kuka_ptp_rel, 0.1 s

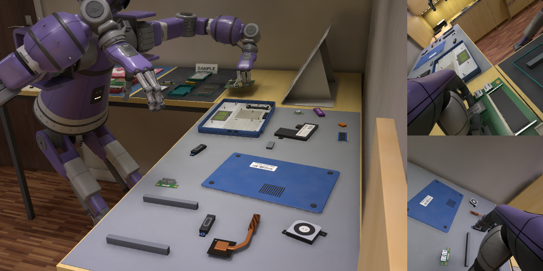R joints 120 58 -57 119 -109 97 -126, 514 -215 220, 0 0 -100, 100 0 0, 96, tips 15 -12 123, 21 106 124, 4 106 125, -13 107 122. L joints 123 104 -97 87 128 -82 -93, 321 512 37, -1 0 -100, -33 95 1, 7, tips 19 -31 107, 18 -61 108, 6 -45 63, -10 -43 55. Torso joints 312. Base. Camera 1210 -835 514, -59 71 -39, 78 62 -5

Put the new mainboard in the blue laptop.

L: PTP_REL {A1 0.05, A2 0.07, A3 0.65, A4 0.08, A5 -0.11, A6 -0.55, A7 0.44}
L: GRIP(0.0)
